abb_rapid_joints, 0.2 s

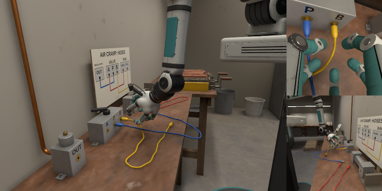R joints -57 58 115 72 -47 100, 472 307 89, 75 -13 -65, -37 -90 -24, 49, tips 0 -32 147, 32 -11 147, 19 26 147, -19 27 146, -31 -10 147. Torso joints 812. Base. Camera -12 891 380, 58 -77 -27, -80 -60 -4
MoveAbsJ [-56.6,58.4,115.2,71.9,-47.4,100.4], vmax, fine, tool0;
g_MoveTo 49.0;
Set_thumb [0.0,-32.4,146.8];
Set_index [31.9,-10.6,146.7];
Set_middle [19.1,25.9,146.7];
Set_ring [-19.3,26.5,146.4];
Set_little [-31.4,-10.4,146.8];
Set_torso [812.1];
Set_base [0.0,0.0,0.0];

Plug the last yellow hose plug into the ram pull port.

MoveAbsJ [-57.9,58.7,113.1,84.8,-48.3,97.2], vmax, fine, tool0;
Set_thumb [0.0,-32.3,147.0];
Set_index [32.3,-10.8,146.8];
Set_middle [19.4,26.1,146.8];
Set_ring [-19.6,26.4,146.5];
Set_little [-31.8,-10.4,146.5];
Set_base [-0.1,-0.1,0.0];
